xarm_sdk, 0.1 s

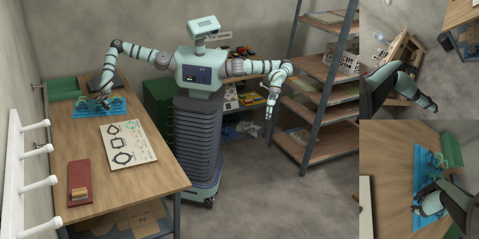R 320 -528 81, -9 36 -93, -36 -88 -31, 13, tips 13 27 104, 18 52 106, 4 52 105. L 322 458 224, 0 0 -100, -100 0 0, 81, tips 13 10 103, 18 -89 104, 3 -89 105. Base. Camera 1857 388 1126, -81 -23 -54, -28 96 1
right.set_servo_cartesian([319.9, -527.6, 80.8, -161.4, 11.9, -18.1])
right.set_gripper_position(134)
right.move_thumb(12.7, 26.7, 104.1)
right.move_index(18.0, 52.3, 105.5)
right.move_middle(3.8, 51.8, 104.9)
left.set_servo_cartesian([322.1, 458.3, 223.8, 179.9, 0.1, -90.1])
left.set_gripper_position(850)
left.move_thumb(12.7, 10.3, 103.3)
left.move_index(17.8, -89.0, 104.3)
left.move_middle(3.4, -89.5, 105.3)
base.move(0.0, 0.0, 0.0)

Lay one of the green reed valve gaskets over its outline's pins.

right.set_servo_cartesian([296.1, -562.8, 86.3, -171.5, 10.5, -34.1])
right.set_gripper_position(131)
right.move_thumb(12.7, 26.2, 104.1)
right.move_index(18.0, 51.3, 105.5)
right.move_middle(3.8, 51.6, 104.9)
left.set_servo_cartesian([322.1, 458.3, 223.8, 180.0, 0.1, -90.1])
base.move(-0.1, -0.1, 0.0)
